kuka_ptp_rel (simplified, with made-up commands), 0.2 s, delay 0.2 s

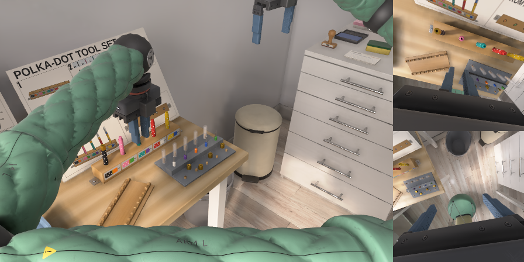R joints 93 34 -62 113 -75 116 -97, 636 -81 308, 0 0 -100, 0 -100 0, 110. L joints 106 59 -99 115 98 -90 65, 697 307 126, 1 1 -100, 18 -98 0, 21. Torso joints 443. Camera 108 635 620, 61 -53 -59, -65 -76 1

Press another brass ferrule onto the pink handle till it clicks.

L: PTP_REL {A1 0.13, A2 -1.79, A3 -0.40, A4 3.35, A5 0.16, A6 1.23, A7 5.94}
